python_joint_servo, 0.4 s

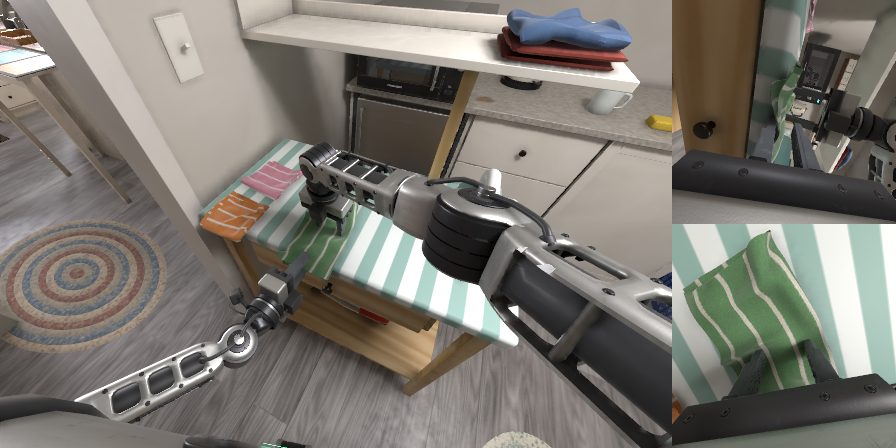R joints 70 -19 -88 30 65 -76 75, 526 89 875, 13 -5 -99, -38 -93 0, 54. L joints -9 37 -43 108 -84 -28 19, 411 127 874, 94 -33 -12, 12 -4 99, 22. Torso joints 485. Base. Head 9 49. Camera 117 12 1355, 65 10 -75, 15 -99 0
right.servo_j([1.223, -0.336, -1.536, 0.526, 1.134, -1.328, 1.304])
right.gripper.move(0.054)
left.servo_j([-0.161, 0.643, -0.755, 1.878, -1.462, -0.492, 0.326])
left.gripper.move(0.022)
torso.move(0.485)
base.move(0.000, 0.000, 0.000)
head.move(0.151, 0.850)

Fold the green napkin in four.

right.servo_j([1.218, -0.344, -1.537, 0.510, 1.136, -1.324, 1.294])
left.servo_j([-0.152, 0.627, -0.763, 1.844, -1.504, -0.501, 0.362])
left.gripper.move(0.000)
